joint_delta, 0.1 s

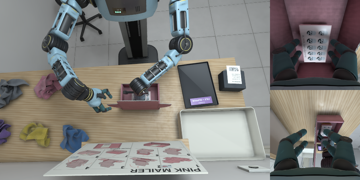R joints 75 30 -59 74 84 -92 -139, 585 -126 1028, 8 34 -94, -100 4 -7, 42, tips 19 -29 131, 19 29 131, -19 29 131, -19 -29 131. L joints 58 11 -67 70 55 -93 49, 520 38 843, 0 0 -100, -100 4 0, 79, tips 19 47 131, 19 -48 131, -19 -48 131, -19 47 131. Torso joints 712. Base. Camera 745 79 1793, -27 -8 -96, 3 100 -9

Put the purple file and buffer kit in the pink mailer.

R500500500501500500500501t500500500i500500501m500500500r500500500 L532518529551525436516499t500500500i500500500m500500500r500500500 B500500500
